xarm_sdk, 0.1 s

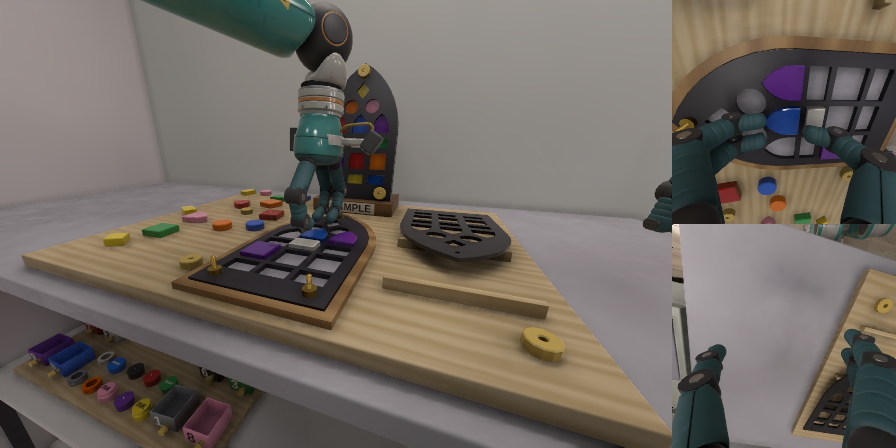R 375 -299 930, 0 0 -100, 0 100 0, 126, tips 0 -75 146, 12 74 147, -12 74 147. L 539 53 864, -9 5 -99, -95 30 10, 36, tips 0 28 130, 12 -25 131, -12 -26 131. Base. Camera 192 5 981, 95 5 -31, 6 -100 0
right.set_servo_cartesian([374.8, -299.4, 930.5, 180.0, 0.0, 179.9])
right.set_gripper_position(850)
right.move_thumb(0.0, -74.9, 145.6)
right.move_index(11.5, 73.6, 146.7)
right.move_middle(-11.5, 73.6, 146.7)
left.set_servo_cartesian([538.8, 52.8, 863.7, 174.0, 1.0, -107.9])
left.set_gripper_position(246)
left.move_thumb(0.0, 28.3, 129.6)
left.move_index(11.5, -25.0, 130.8)
left.move_middle(-11.5, -25.6, 131.1)
base.move(0.0, 0.0, 0.0)

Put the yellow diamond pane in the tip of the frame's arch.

right.set_servo_cartesian([374.7, -299.4, 930.5, 180.0, 0.0, 179.9])
left.set_servo_cartesian([538.1, 68.5, 882.0, 174.2, 1.1, -106.1])
left.set_gripper_position(248)
left.move_thumb(0.0, 27.6, 129.7)
left.move_index(11.5, -25.8, 130.8)
